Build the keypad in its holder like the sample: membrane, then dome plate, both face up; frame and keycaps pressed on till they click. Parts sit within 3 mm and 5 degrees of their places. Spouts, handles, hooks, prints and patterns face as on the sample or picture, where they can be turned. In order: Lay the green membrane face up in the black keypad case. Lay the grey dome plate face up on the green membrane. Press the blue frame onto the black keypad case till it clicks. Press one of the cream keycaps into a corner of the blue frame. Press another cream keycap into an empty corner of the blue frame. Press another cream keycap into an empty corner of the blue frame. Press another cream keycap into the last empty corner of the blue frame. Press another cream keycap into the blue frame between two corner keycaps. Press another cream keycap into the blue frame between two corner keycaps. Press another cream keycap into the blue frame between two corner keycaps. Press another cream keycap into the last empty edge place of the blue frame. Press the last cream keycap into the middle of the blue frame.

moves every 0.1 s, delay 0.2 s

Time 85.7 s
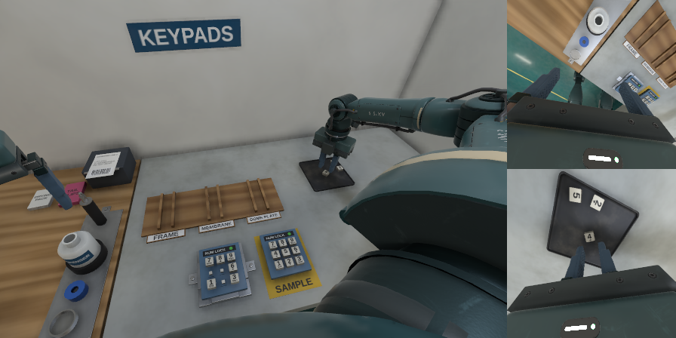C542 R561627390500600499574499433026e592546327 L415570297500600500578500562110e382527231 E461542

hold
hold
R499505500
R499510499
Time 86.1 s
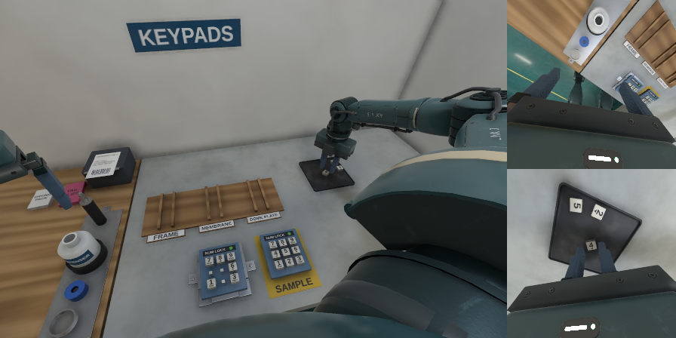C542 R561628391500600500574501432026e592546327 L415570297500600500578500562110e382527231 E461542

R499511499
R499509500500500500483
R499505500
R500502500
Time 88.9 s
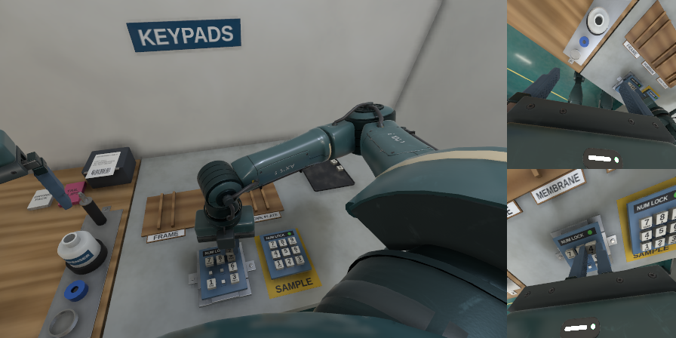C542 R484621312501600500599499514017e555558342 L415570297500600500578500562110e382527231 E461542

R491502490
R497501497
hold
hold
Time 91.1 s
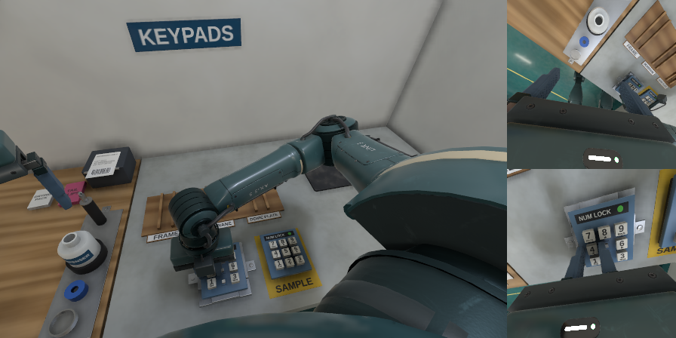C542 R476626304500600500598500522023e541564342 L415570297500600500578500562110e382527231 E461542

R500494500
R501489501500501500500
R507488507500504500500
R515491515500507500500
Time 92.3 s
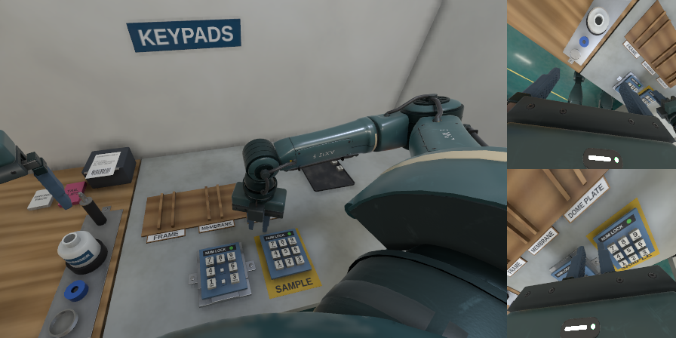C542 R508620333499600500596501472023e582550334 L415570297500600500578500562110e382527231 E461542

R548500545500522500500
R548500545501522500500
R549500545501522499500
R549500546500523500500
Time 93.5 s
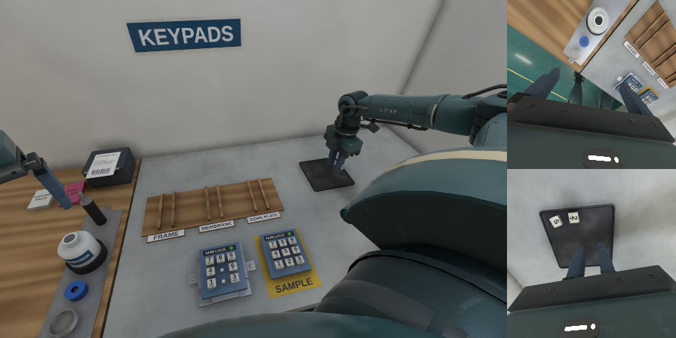C542 R569623391499600499529500404023e595544325 L415570297500600500578500562110e382527231 E461542

R510512510e492503507
hold
R499500501500500500500
hold
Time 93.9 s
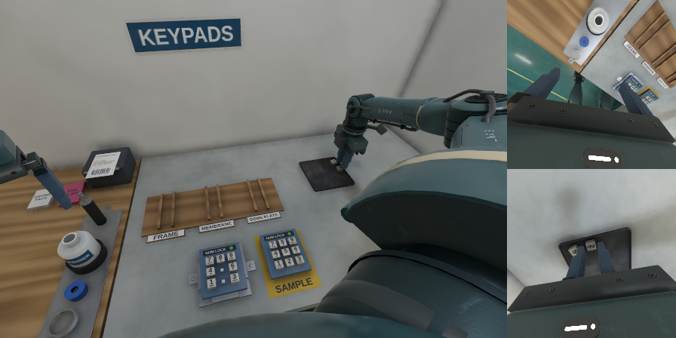C542 R575628397500600500520500402023e591547328 L415570297500600500578500562110e382527231 E461542

hold
R499505500
R499510500
R499511500
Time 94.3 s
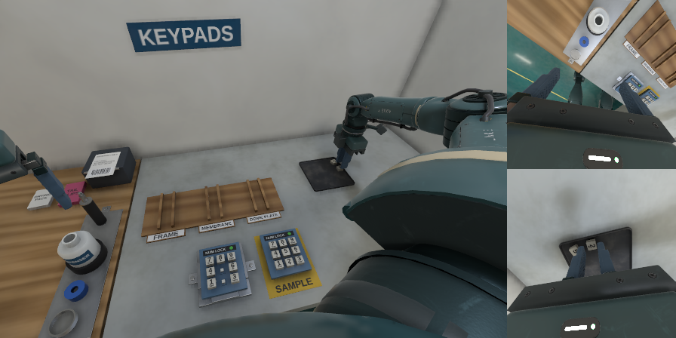C542 R575629397500600500520500402023e590547328 L415570297500600500578500562110e382527231 E461542

R500509500500500500486
R500505500
hold
hold
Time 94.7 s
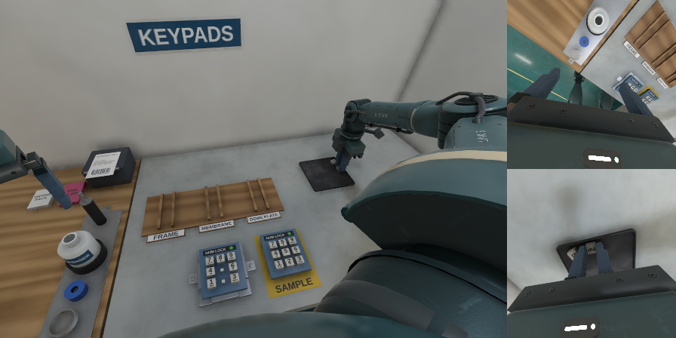C542 R575632397500600500520500402017e589548329 L415570297500600500578500562110e382527231 E461542

R500501499
R500495499
R499488499500499500500
R494481494500494500500
R487478486500488500500
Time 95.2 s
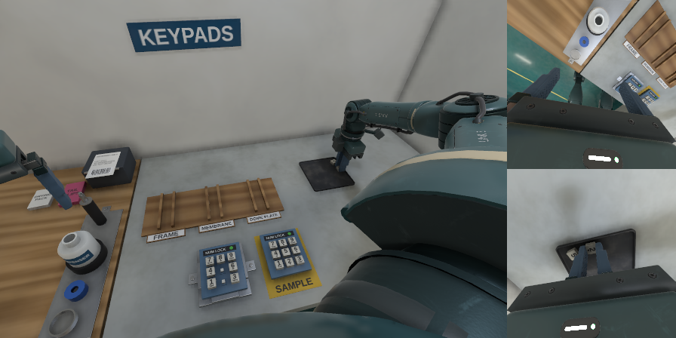C542 R575631397500600500520500402017e590547328 L415570297500600500578500562110e382527231 E461542

R476481474500477500500
R466485465500467500500
R460490459499461500500
R460495457499460500500
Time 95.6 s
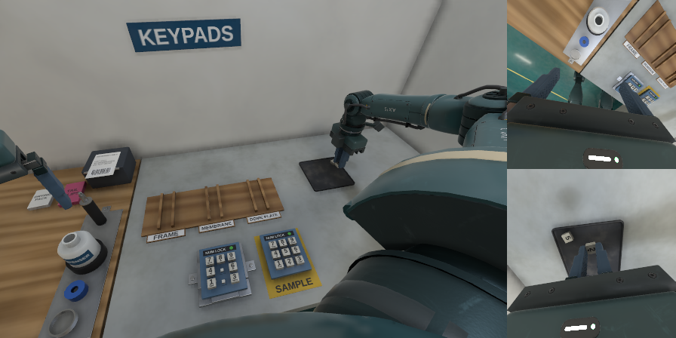C542 R567623389500600500544500410017e597542323 L415570297500600500578500562110e382527231 E461542

R459499456499459500500
R459500457499460500500
R459500457499460500500
R459500456500460500500
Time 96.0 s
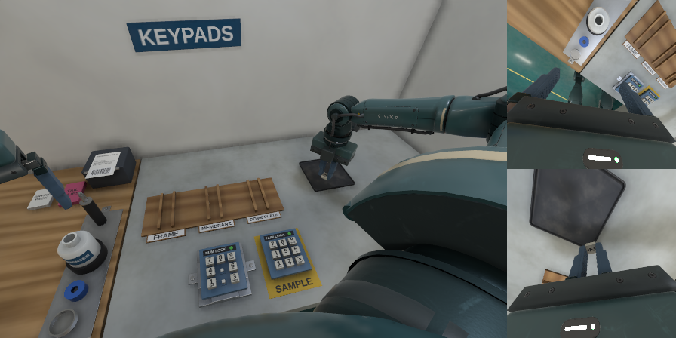C542 R552620373500600500583500444017e600541320 L415570297500600500578500562110e382527231 E461542

R459500456500460500500
R459501457499460500500
R459501457499460500500
R459500457499460500500
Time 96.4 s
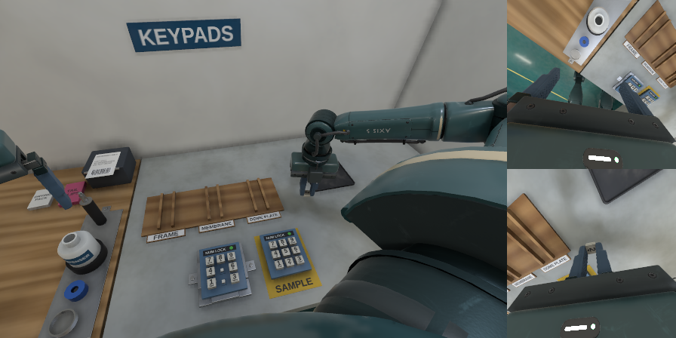C542 R533620352501600501600499507017e597543322 L415570297500600500578500562110e382527231 E461542

R459500456499459500500e475511521
R459500456499459500500
R458500459500460501500
R457501459499461500500
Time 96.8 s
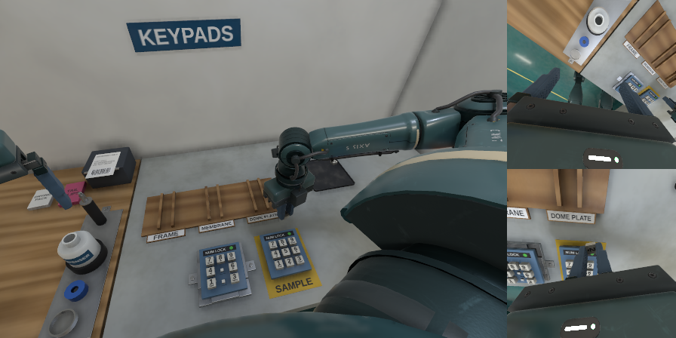C542 R516620334501600500578499563017e587548331 L415570297500600500578500562110e382527231 E461542

R456501460500461500500
R456501460500461500500
R459502458500461500500e441515516
R465503458499463500500e441511510
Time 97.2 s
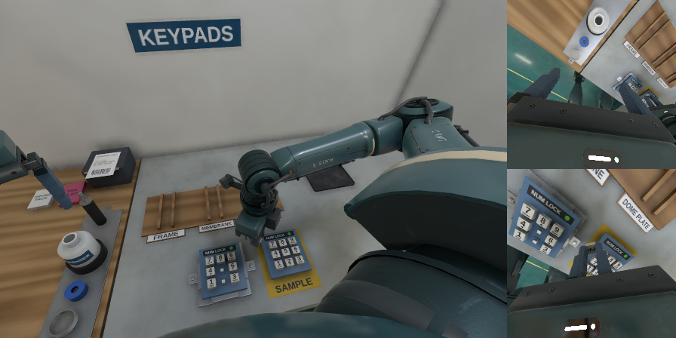C542 R498621316500600500530500595017e565557340 L415570297500600500578500562110e382527231 E461542

R476503467500472500500
R485503476500481500500
R493502488499491501500
hold
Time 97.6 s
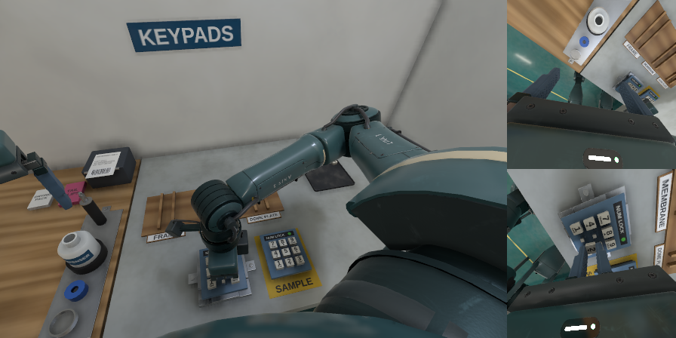C542 R485622302501600500486500599017e548560343 L415570297500600500578500562110e382527231 E461542

hold
hold
R501504501
R502507501
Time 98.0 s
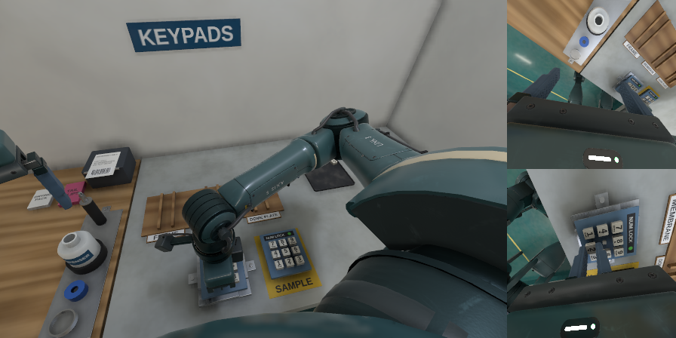C542 R484622299500600500478500597017e545561343 L415570297500600500578500562110e382527231 E461542

R502508501
R500507500
R500507500
R500509500
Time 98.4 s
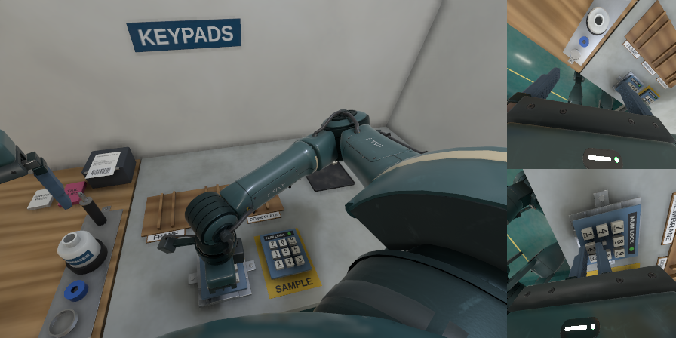C542 R484625299500600500478500598017e546562343 L415570297500600500578500562110e382527231 E461542

R500510500
R501513501
R501514501500500499500
hold
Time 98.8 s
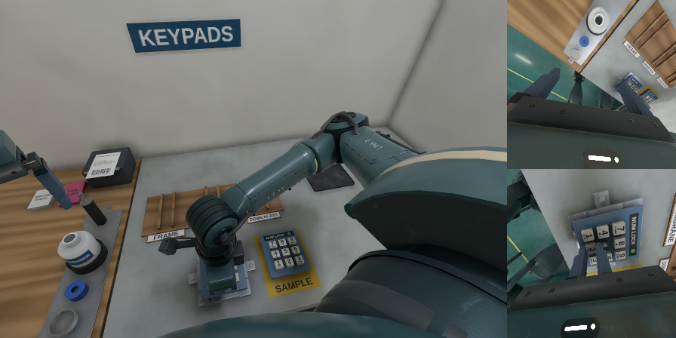C542 R484626300499600500478500597017e545563343 L415570297500600500578500562110e382527231 E461542

R501514501
hold
hold
R501507501
R501502501500500499510
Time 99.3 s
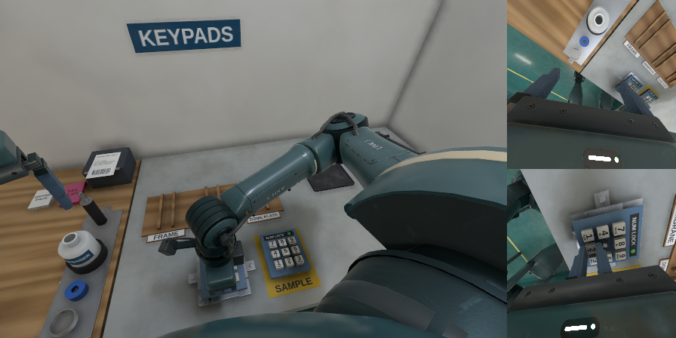C541 R484626300500600500477500597017e545563343 L415570297500600500578500562110e382527231 E461542

R501501500500500500506
R501501499500500500500
hold
R500499500
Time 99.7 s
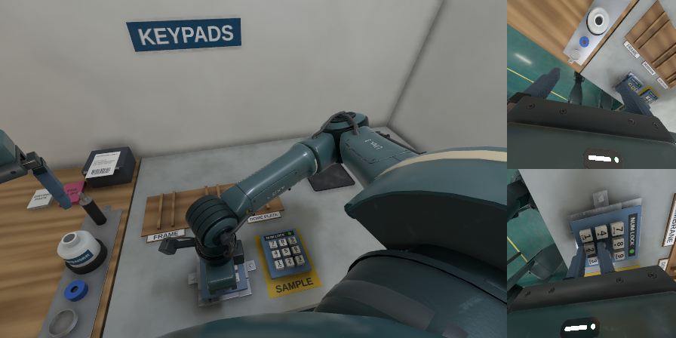C542 R484626299500600500478500597023e546563342 L415570297500600500578500562110e382527231 E461542

R500494500
R500489501
R505489509500503500503
R512492518500506500500
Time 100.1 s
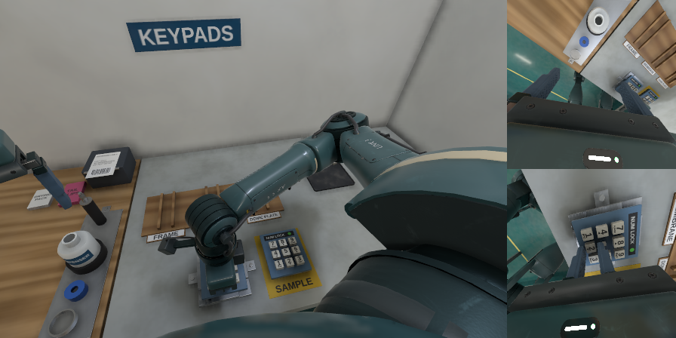C542 R484624300500600500478500597023e545562343 L415570297500600500578500562110e382527231 E461542

R524495533500511500500
R535496544500515500500
R542497549500518500500
R545498549500518500500
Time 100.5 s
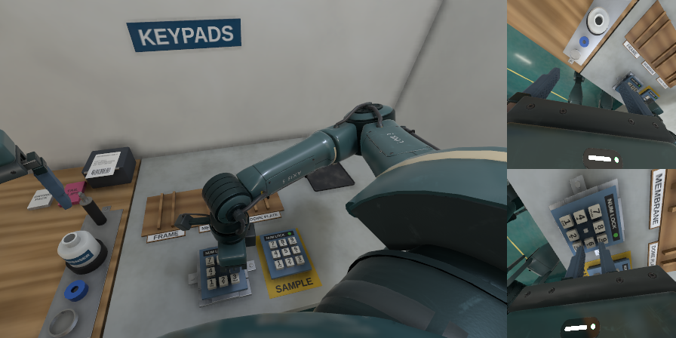C542 R494621312500600500493500600026e563556341 L415570297500600500578500562110e382527231 E461542

R545499551500518500500
R545500551500518500500
R543500551500518499500
R543500552500518499500
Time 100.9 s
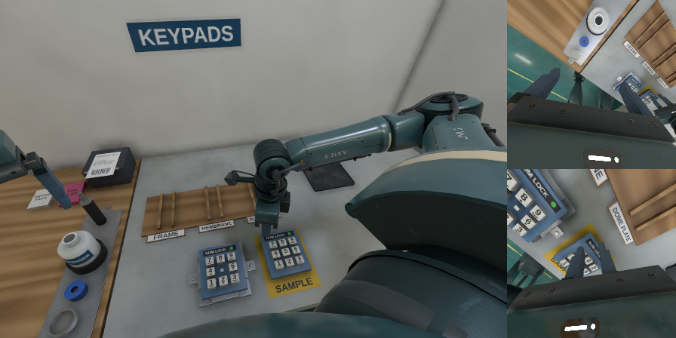C542 R512620334499600500520501598026e586548331 L415570297500600500578500562110e382527231 E461542

R543500553501519500500
R543501551501518500500
R543500551501518500500
R544500552500518499500
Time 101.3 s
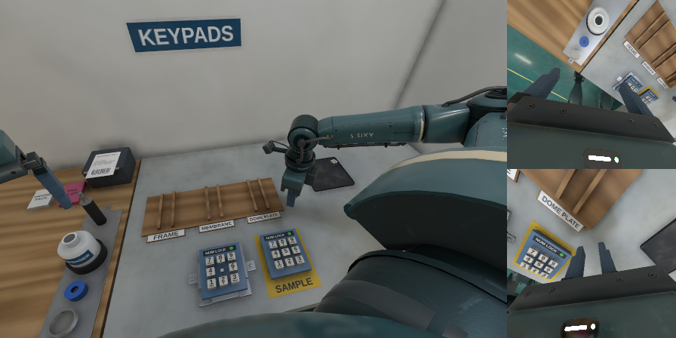C542 R531620356500600500545501589026e595543324 L415570297500600500578500562110e382527231 E461542

R543500551500518499500
R543500552501519500500
R543501552501519500500
R543504551501518500500e487504514
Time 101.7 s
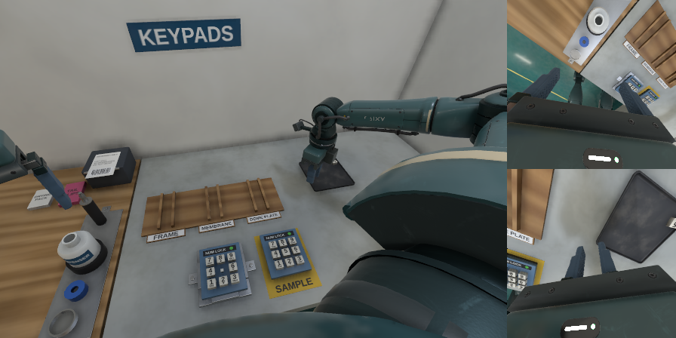C542 R549620378500600499568501574026e596543323 L415570297500600500578500562110e382527231 E461542

R541507549500517499500
R538509546501516499500
R530515536501513499500
R520518524501508499500
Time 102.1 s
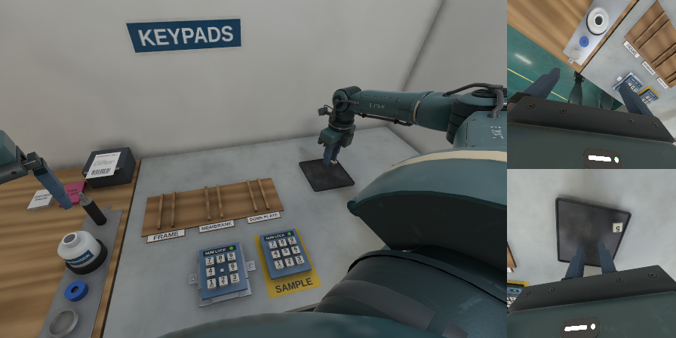C542 R567623399500600499584501554026e588546330 L415570297500600500578500562110e382527231 E461542

R509513513500504499500
hold
R499500501501500500500
R500500500
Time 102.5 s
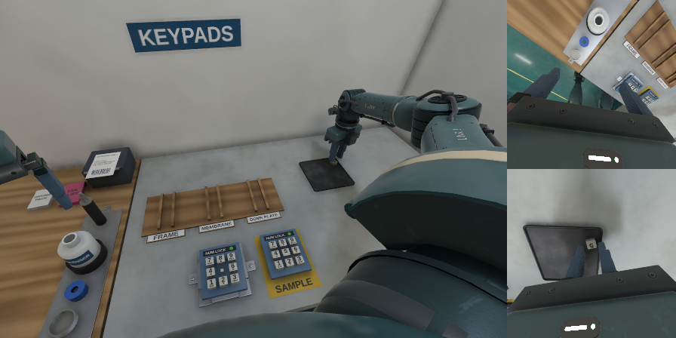C542 R572628405500600499588500547026e581550334 L415570297500600500578500562110e382527231 E461542

hold
hold
hold
R499504500
R499509500500499500500
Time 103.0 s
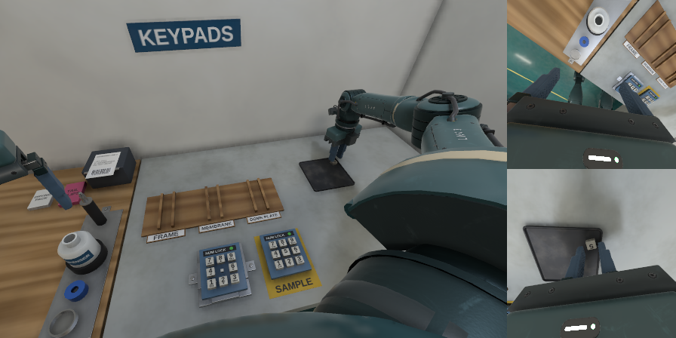C542 R572628405500600500588500547026e581550334 L415570297500600500578500562110e382527231 E461542

R499510500
R499507500
R500503500
R500501500500500500483
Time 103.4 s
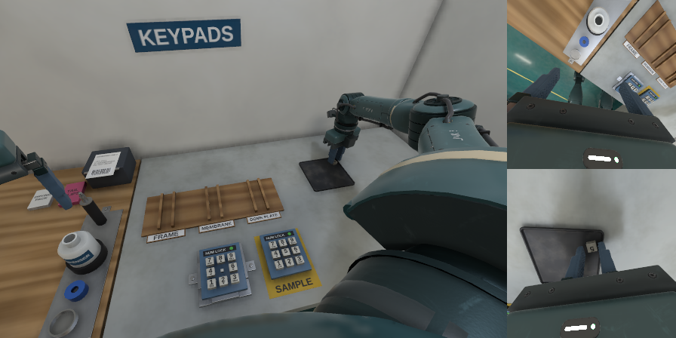C542 R572631405500600500588500548026e580552335 L415570297500600500578500562110e382527231 E461542

hold
hold
hold
R500499500
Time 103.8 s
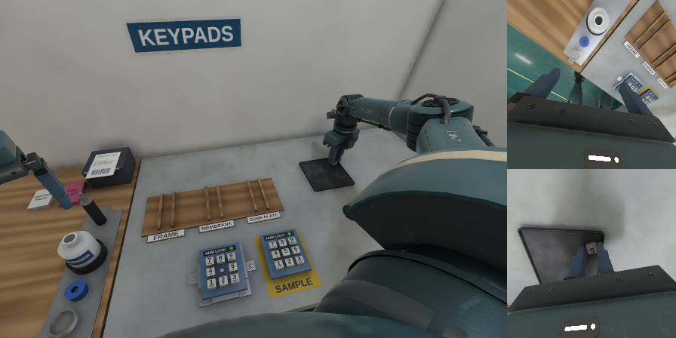C542 R572632405500600500588500548018e580552335 L415570297500600500578500562110e382527231 E461542

R500493500
R499486499500499500500
R494482493500494500500
R486481485500487500500
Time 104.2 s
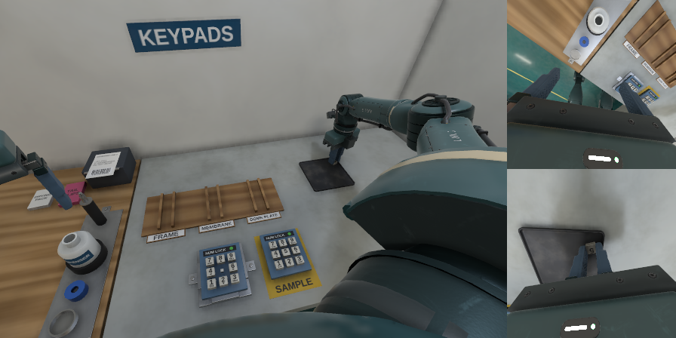C542 R572630405500600500588500548017e581550334 L415570297500600500578500562110e382527231 E461542

R474483471499476500500
R463487459499467500500
R458492453499462500500
R456495451499460500500
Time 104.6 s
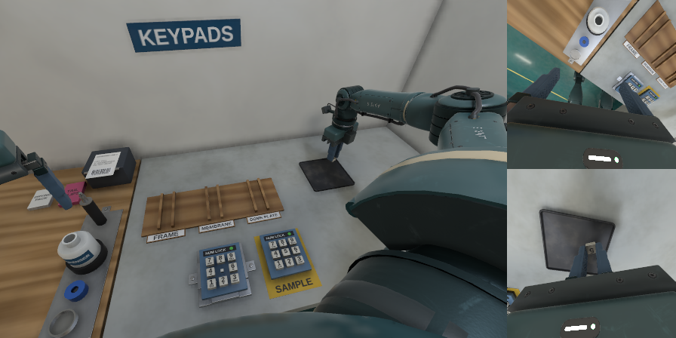C542 R566623399500600500577500564017e588546330 L415570297500600500578500562110e382527231 E461542

R455498451499459500500
R455500451499459500500
R455501450499459500500
R456501451499460501500
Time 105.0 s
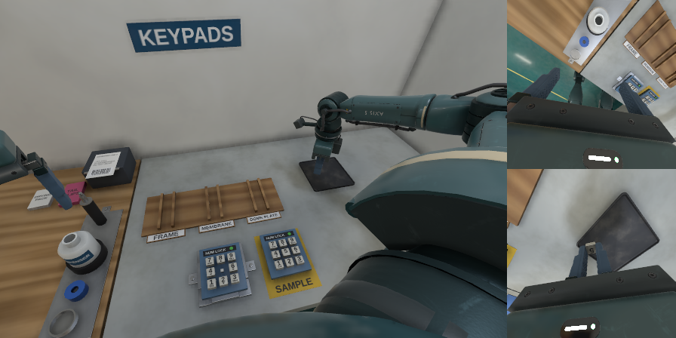C542 R545620376501600501522499597017e595543324 L415570297500600500578500562110e382527231 E461542

R455501451499460501500
R455501450499459500500
R455500450499459500500e481507516
R455500451500460500500e475508519
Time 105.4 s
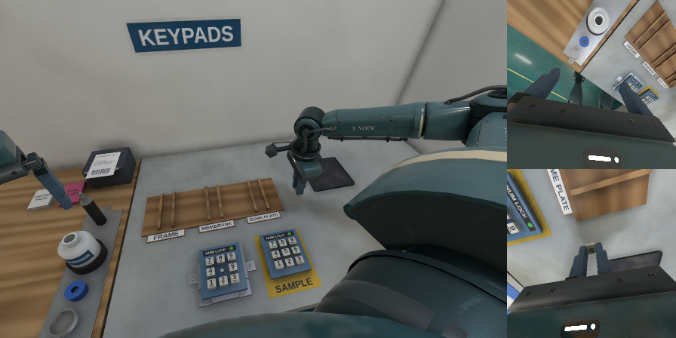C542 R527621355500600500464500593017e592545327 L415570297500600500578500562110e382527231 E461542

R456500452500461500500e468511521
R456501450499460500500e461514522
R456501450499459500500e454515522
R456501452500460500500e447515521
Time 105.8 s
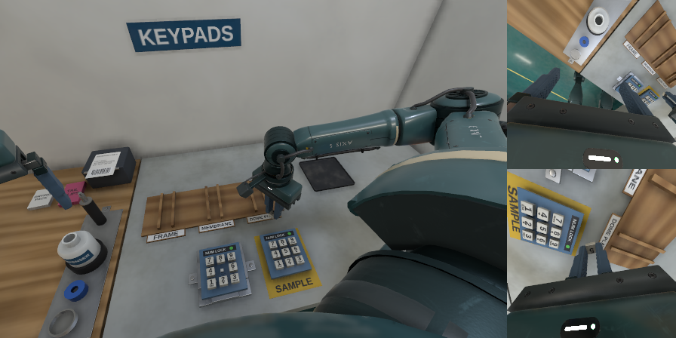C542 R510620337500600501422500563017e583548333 L415570297500600500578500562110e382527231 E461542

R456501452500461500500e441515518
R460502455500464500500e441513513
R470503465499472500500
R480503478499482500500
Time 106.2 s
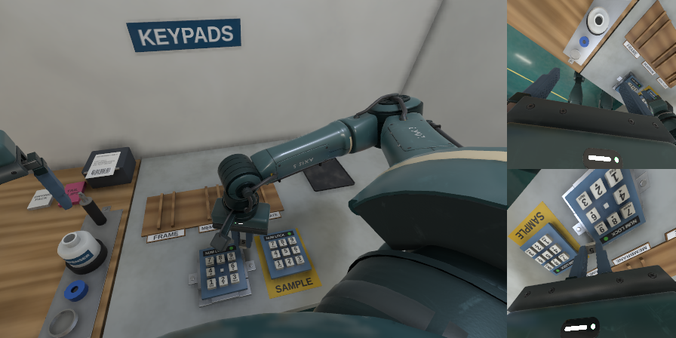C542 R490621313500600500400500501017e555556343 L415570297500600500578500562110e382527231 E461542

R490501490500492500500
hold
R500500500500500501500
hold
